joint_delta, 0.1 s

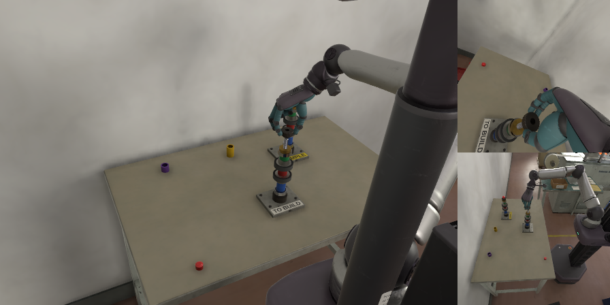R joints 64 60 77 79 -24 67 -67, 564 -95 1032, 0 0 -100, 35 94 0, 30, tips 16 24 124, 24 69 125, 6 70 125, -10 42 56, -22 42 51. Torso joints 680. Camera -259 401 1605, 77 -29 -57, -35 -94 1

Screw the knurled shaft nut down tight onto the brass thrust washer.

R502504496508497491498485t501513497i499494498m500493498r500499501l500500500
